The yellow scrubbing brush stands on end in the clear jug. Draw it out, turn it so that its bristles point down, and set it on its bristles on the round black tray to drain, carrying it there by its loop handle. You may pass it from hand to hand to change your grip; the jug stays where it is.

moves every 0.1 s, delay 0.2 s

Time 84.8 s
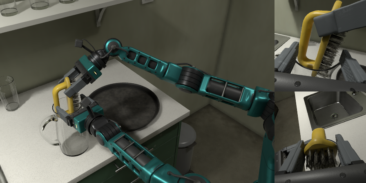C537 R437634430425550457453506588062e546635447 L441646428432505573573499568085e532644338

hold
hold
hold
hold
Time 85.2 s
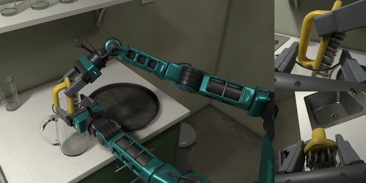C537 R437634430425550456452506588062e546634447 L441646428432505573573499568085e532644338

hold
hold
hold
hold
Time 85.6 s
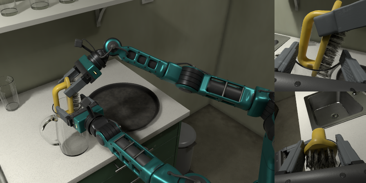C537 R437634430425550456452506588062e546634447 L441646428432505573573499568085e532644338

hold
R500493500
hold
hold
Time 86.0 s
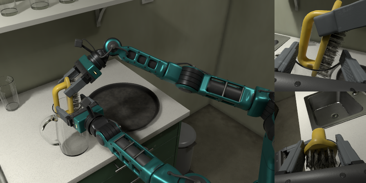C537 R437634430425550456452506588062e546634446 L441646428432505573573499568085e532644338

hold
hold
hold
hold
